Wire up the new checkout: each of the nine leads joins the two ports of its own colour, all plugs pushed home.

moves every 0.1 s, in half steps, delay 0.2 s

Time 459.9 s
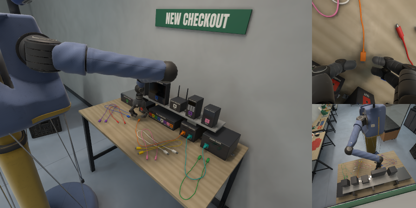C527 R475690557500600500402500519031t500473659i515526660m485526660e520560468

R492510471500496500500i500496501m500496501
R494514483t500503500m500496500e502502493
R497520492t500504500i500497500m500498500e498508501
R497518499t500501500i500499500
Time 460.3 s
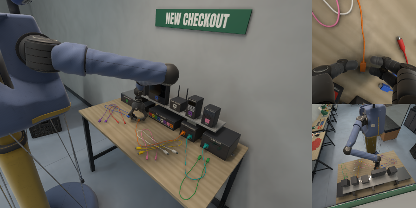C527 R474693550500600500401500516025t500474658i515523660m485522660e521561464

R497514499t500508496i500493497m500493497
R497508499t500502500i500499500m500499500
R497504499t500504499i500496499m500497499
Rt500498502i500502501m500503501
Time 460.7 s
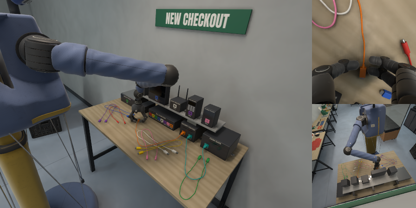C527 R474697549500600500401500516016t500479657i515519659m485518659e520563464

Ri500502501m500502501
hold
hold
R496498499t500504501i500497501m500497501
Rt500505501i500496501m500496501
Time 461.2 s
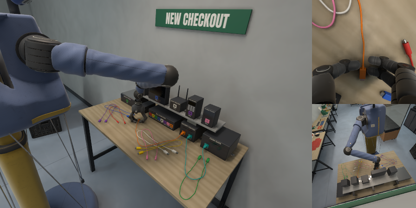C527 R474697549500600500401500516018t500479658i515519660m485519660e520563464

Ri500495500m500495500
R499498503t500504500i500495500m500495500
Rt500503500i500495500m500495500
Rt500503500i500495500m500498500
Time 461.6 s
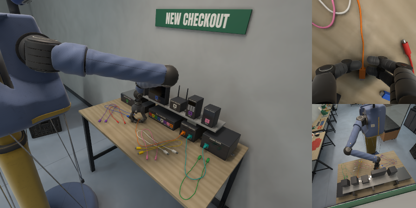C527 R474697549500600500401500516008t500484659i515515660m485515660e520563464

Rt500498500i500495500m500501500
Ri500495500
Ri500495500
Ri500495500
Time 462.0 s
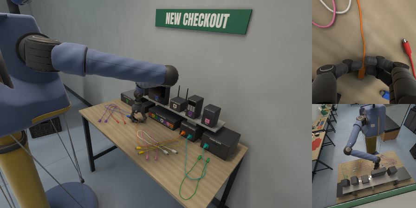C527 R474697550500600500401500516005t500484659i515509660m485514660e520563464

Ri500495500
Rt500503499i500500499m500498499
Rt500505498i500499498m500496498
Rt500507497i500498498m500495498
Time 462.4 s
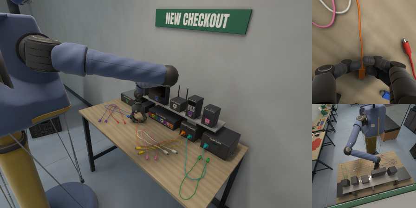C527 R474697550500600500401500516004t500483659i515504660m485514660e520563464

R497492499
R496486499
R496480501t500503499i500498499m500497499
R498476501t500502500i500499500m500498500
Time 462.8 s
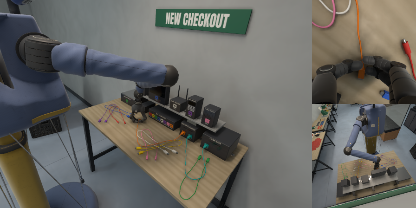C527 R474696550500600500401500516001t500486658i515505659m485513660e520563464

R498472501
R498472501t500502499m500497499
R498482501
hold
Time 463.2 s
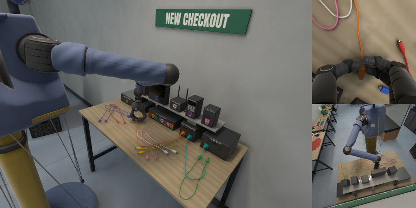C527 R474691550500600500401500516001t500486659i515505660m485513660e521560463

hold
hold
hold
R508478491499504498500
R517456482499510498500
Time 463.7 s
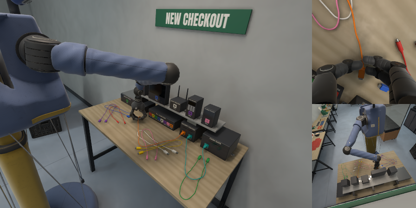C527 R474691550500600500401500516001t500486659i515505660m485513660e521560463

R529438473500514500500
R539430464500516500500e518454446
R552428455500514500500t500503499i500498499
R566436444498514501500t500503498m500496499
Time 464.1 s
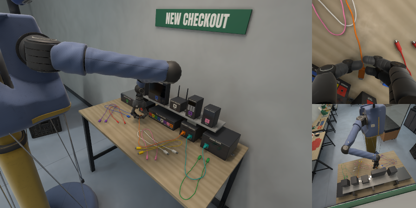C527 R479681545500600500403500524001t500486659i515505660m485513660e524553454

R577458434498514501500t500504498i500497499
R584478430500514500500i500497498m500496498
R585494425498514501500t500505497m500495497e505488408
R583504426498514501500t500504498i500498499m500496498
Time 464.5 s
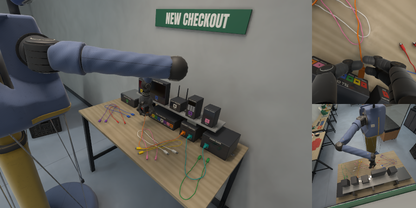C527 R495670533500600500406500534001t500486659i515505660m485513661e527547434

R582518430499514498500t500503499m500497499
R581532433499514498500
R573542448499514498500
R563548466499514498500t500503498e497518478
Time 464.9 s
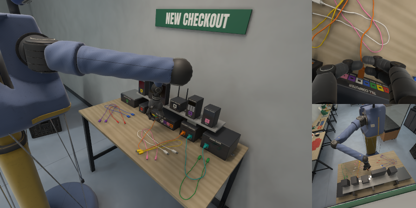C527 R514673517500600500410500544001t500486659i515505660m485513660e527547417

R548546492499514498500t500504498e499520503
R532542513501514497500i500497498m500496498e500520519
R517530520500514494500t500505497
R510518516497514491500m500495498
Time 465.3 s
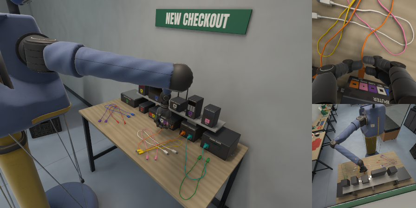C527 R527684512499600499415500553001t500486659i515505660m485513660e527551416

R506508511496514487500t500506497i500496498
R503502508496514487500t500504498i500497499m500496498
R503498508t500503498i500498499
R505498509m500497499
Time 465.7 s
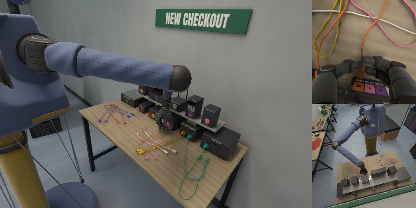C527 R530688515506600497422507562000t500486659i515505660m485513661e527553422

hold
hold
hold
R506492511499498498500
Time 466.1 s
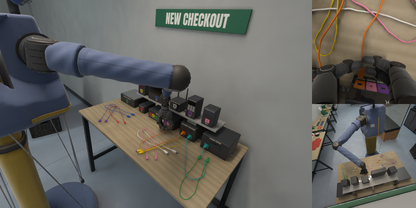C527 R531688517508600496423509564000t500486659i515505660m485513661e527553424

R513488519499496496500
R513494519
R510500511
R506504506
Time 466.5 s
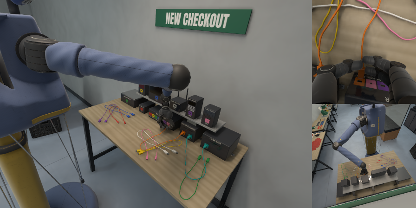C527 R533687519510599496422510562000t500486659i515505660m485513661e527553427

R504504507
R502500506
R502496506
Rt500504498m500496498
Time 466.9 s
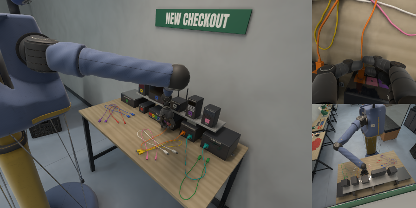C527 R535689521509599496422510562000t500486659i515505660m485513661e527553428

Ri500497498
Rt500505498m500495498
Ri500496498
hold
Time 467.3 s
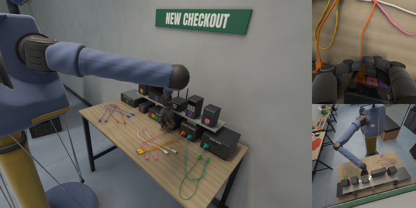C527 R535689521510599496422510562000t500486658i515505660m485513661e527554428

hold
Rm500494497
Rt500506497
R503494508t500509495i500493496m500491496
R506494511t500512493i500491494m500489494
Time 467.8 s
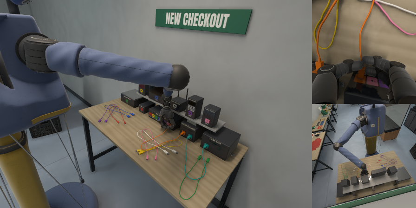C527 R535689521510599496422510562000t500487659i515504660m485513661e527554428

R508494510m500488494
R508494512
R511494513
R511496513
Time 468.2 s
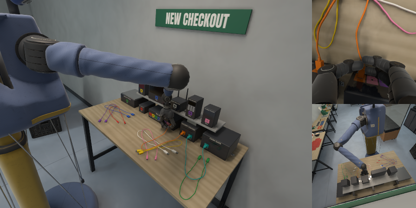C527 R536689521510599496422510562000t500488658i515504660m485513661e527554429

R509496514
hold
R509496514
hold
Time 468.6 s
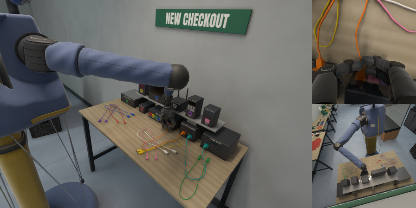C527 R537688522510599496422510562000t500488658i515503660m485513661e527554430

hold
R504494511
R501494508t500506495i500497496m500493495
R498496507t500493499i500512500m500505498
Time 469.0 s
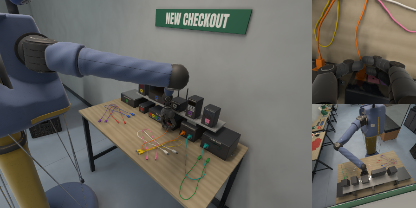C527 R537689522510599496422510562000t500488658i515503660m485513661e527554430

R495494504t500483501i500521500m500515499
R493490504t500480502i500523501m500517500
R494488502t500482503i500519501m500514501
R491480497t500491501
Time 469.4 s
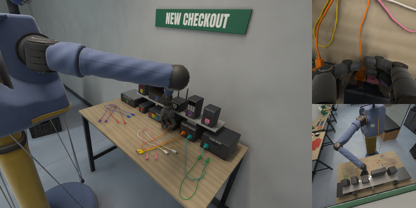C527 R536688522510599496422510562018t500478658i515516659m485521660e527554430

R488470489t500499499m500502500e501488491
R478462480502510506500t500502499e502482474
R470456468506522511500
R462454449506528513500
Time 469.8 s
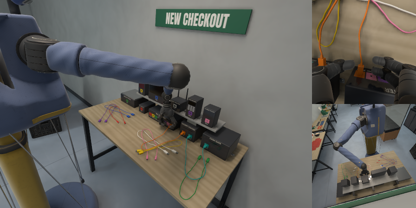C527 R535684521509599496423510563041t500466659i515530660m485531660e527550426

R456458430506530511500
R452470415504544507500
R452482402501558504500e484498396
R455492397501564502500e480496397
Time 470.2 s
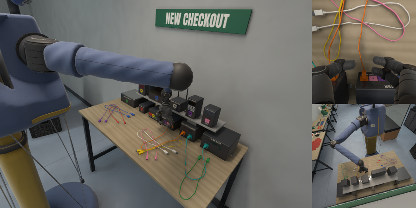C527 R527675509502600500438501579040t500468659i515531660m485530660e526549406

R457496396501564502500e475500401
R458496398499564503500e471504402
R459496396499564503500e466500399
R458500394500566500500e461496395
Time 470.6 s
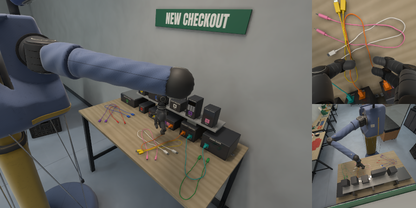C527 R517674487501600500481500598040t500468659i515531660m485530660e521548384

R456502394500566500500e458492398
R458508398500564500500
R459518404500564500500
R465532415501564502500
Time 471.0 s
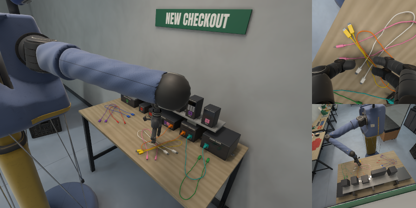C527 R509675464501600500531500595040t500468659i515531660m485530660e512547362

R470542430501564502500
R477542449498564501500
R482536466500564500500
R489524479500564500500
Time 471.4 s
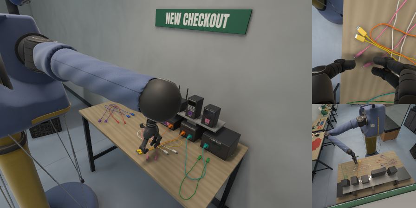C527 R502682446500600500572500570040t500468659i515531660m485530660e505547350

R490514484500564500500
R492506494500562500500
R495500497502554499500
R497498499500534500500
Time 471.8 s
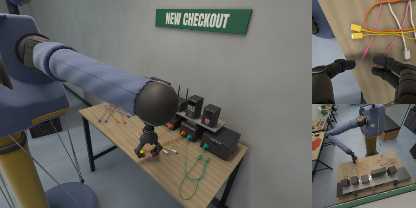C527 R500688442500600499596500528040t500468659i515531660m485530660e504548348

hold
hold
R496496501
R497496503t500505500i500496500m500496500
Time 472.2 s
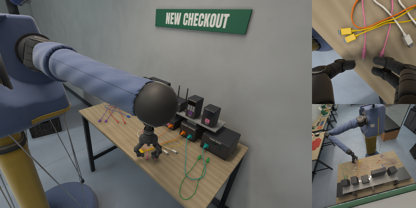C527 R500688441500600499600500507040t500468659i515531660m485530660e504548348

R494502515502498499500t500512500i500488500m500488500e508496512
R492508528502496499500t500505498i500496498m500496498e515504527
R493510536501494497500t500501500i500498500m500498500
R492512532500494500500t500500501i500495500m500495500
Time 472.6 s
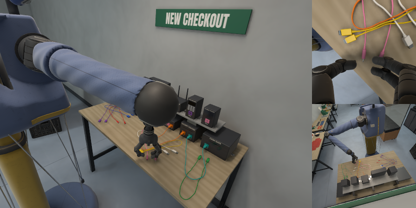C527 R500689444500600500600500508027t500475659i515525660m485524660e506548352

R494510532500494500500t500501501i500496501m500496501
R494510527t500503500i500495500m500495500
R494514519502498499500t500505499
R497518509t500506497i500495498m500495498
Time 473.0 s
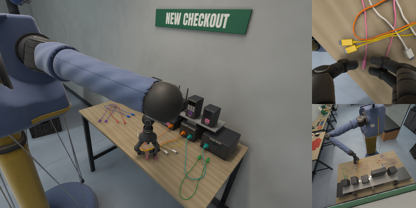C527 R499692451500600500599500513023t500475659i515521660m485520660e510551359

R497518503t500512493i500490495m500490495
R498512501t500500499i500499500m500499500
R497508499t500503499i500497499m500497499
R497504499t500495504i500505503m500505503
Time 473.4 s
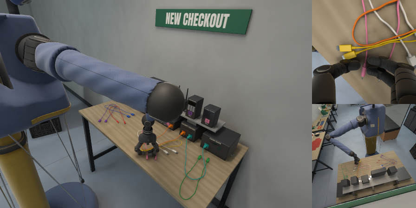C527 R498696453500600501599500513007t500484655i515514657m485514657e511553361

R500500500499504498500t500496504m500504502
R504498501499508498500t500495504m500505502
Rt500497503
Rm500501500
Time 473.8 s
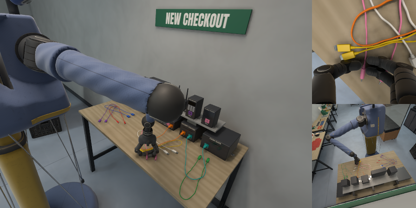C527 R499697453501600500599499511014t500481658i515517659m485517659e511553361

R498500501500500500500
hold
Rt500504500i500496500m500496500
R497498497500498500500t500505500i500495500
R498496494m500495500
R496496495499498498500t500504500i500495500m500495500
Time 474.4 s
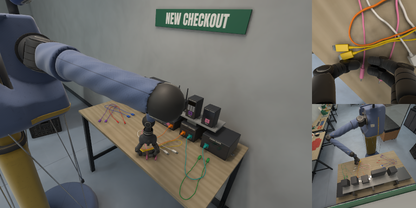C527 R499697453500600500599500510013t500481659i515517660m485517660e511553361

Rt500504500i500495500m500495500
Rt500504500i500495500m500495500
Rt500499500i500495500m500501500
Ri500495500m500501500
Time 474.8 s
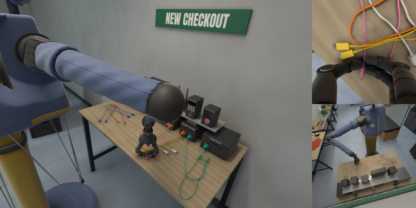C527 R499697452501600500599499511003t500486659i515511660m485512660e511553361

R498498501i500495500
Ri500495500
Rt500503499i500499499m500498499
Rt500505498i500499498m500497499
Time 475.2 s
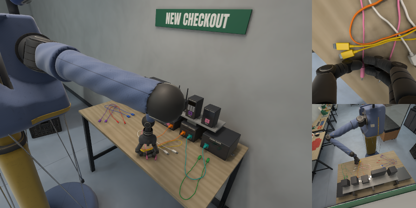C527 R499697452501600500599499511002t500484659i515506661m485513660e511553361

Rm500496499
hold
R498496501
R498492501t500504498i500497498
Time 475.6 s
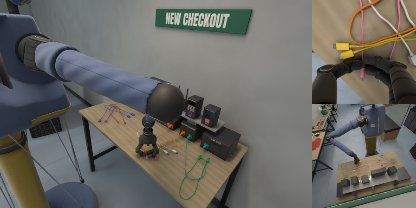C527 R499697452501600500599499511000t500486659i515506660m485512660e511553361

R497486499i500498499
R497478499500498500500
R498474501i500497499
R496474501
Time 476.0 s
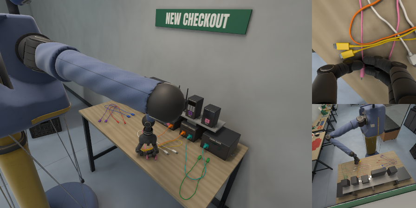C527 R499695452501600500599499511000t500487658i515507660m485512661e510552360

R496474499
R498482501
R498492501
hold
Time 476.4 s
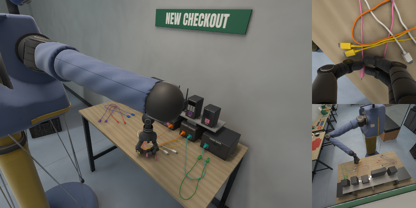C527 R499690452501600500599499512000t500487658i515507661m485512661e510551358

hold
hold
R491476509500490500500t500502499i500498499
R484454522500476500500
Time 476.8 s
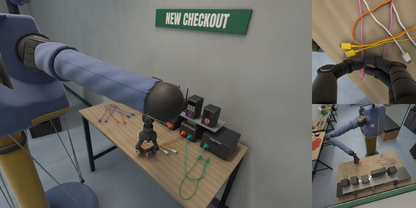C527 R499690452500600500599500512000t500487658i515506661m485512661e510551358

R477432533500462500500e507484508
R471418539498452501500e513482519
R465404547498448501500t500503498i500497498e516480524
R463394553501448502500e515478527
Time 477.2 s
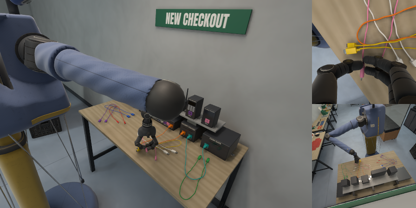C527 R496679457500600501594499533000t500487659i515507661m485512661e511548361

R463388553505448503500
R465386552510446505500t500503499
R464386550515446508500t500504498m500497498
R465382547515448508500i500496497m500496498
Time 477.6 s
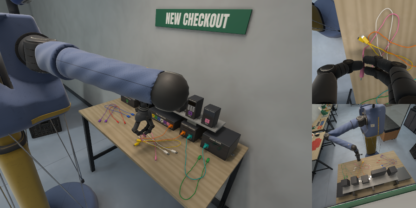C527 R489657468499600504575498566000t500487658i515506661m485511660e513543364

R468382544515448508500t500505498
R470380542517448507500
R475378538518448504500i500496498e489468480
R477376533518448504500m500496498e489468485
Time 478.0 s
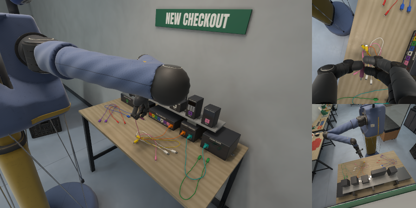C527 R482632478491599513543492590000t500488658i515506660m485511660e513538363

R480372528518448504500e489474480
R482372523520448504500e487478475
R485370518522450503500
R486370515523450501500
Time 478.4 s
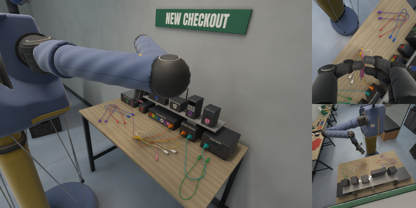C527 R478606484482596522507479598000t500488658i515506660m485511660e511531360

R489370512525450500500
R491370511525450500500
R491370511527452497500
R491374509528452497500
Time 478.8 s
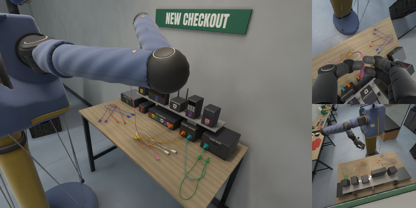C527 R476578487473591530472462588000t500488658i515506660m485511660e509527358

R492378507528452495500e494480494
R494390506527454493500e495478497
R494414506520462491500e499480498
R493440504514470491500e499478503
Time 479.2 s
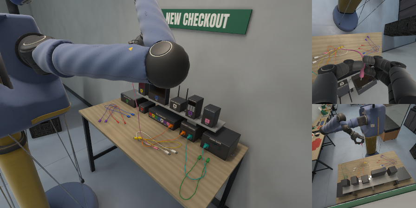C527 R475552489464586537442449563000t500488658i515505660m485511660e509521358

R493450504511474490500e496472499
R495450504513470487500e493466498
R492446503516464484500e491462499
R492448503517460482500e491464499
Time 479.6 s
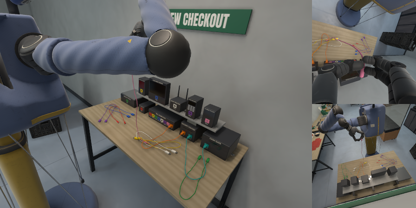C527 R474539490462584538426447542000t500488658i515505660m485511660e509514359

R492450503519458481500e489464499
R495454504519458481500e491470499
R495458504518456479500e494472500
R494462502518456479500e491472499
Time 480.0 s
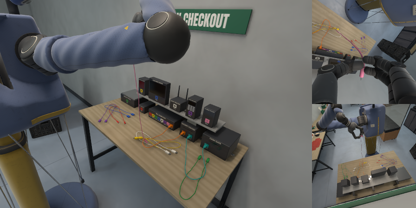C527 R474529490461584538411455510000t500488658i515505660m485511660e507505360

R494464502519456481500e491476497
R494466502519456481500m500495498e492480496
R494470502520456478500e493482498
R494478502515464482500e494488496
